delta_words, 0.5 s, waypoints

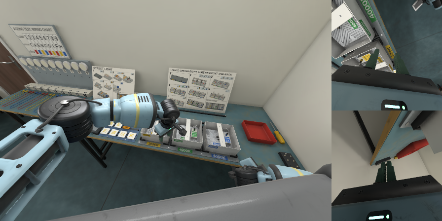R 464 576 222, 76 50 42, -34 -24 91, 5. L -5 503 349, -9 99 8, -77 -2 -64, 42. Base. Head -8 42. Camera 639, 0 67 74, 100 0 0

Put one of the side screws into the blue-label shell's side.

R left 106 down 2 away 49 tipaway 27 ccw 31 tipright 4 close 4 L right 0 B500500500 E499499
